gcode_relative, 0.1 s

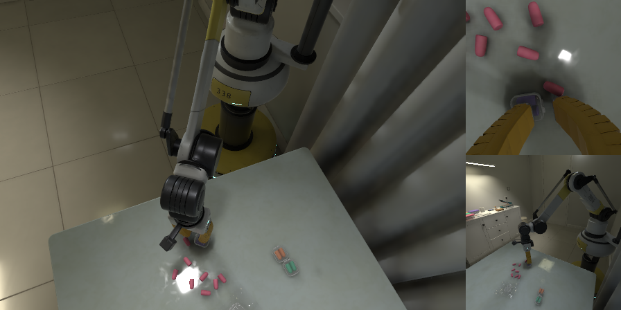R 660 106 19, 0 8 -100, 5 -100 -8, 24. Camera 854 215 852, -48 -11 -87, -37 92 9

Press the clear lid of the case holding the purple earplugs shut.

G91 G1 X-0.6 Y0.2 Z11.7 A0.0 B-0.9 C0.0 S23.4
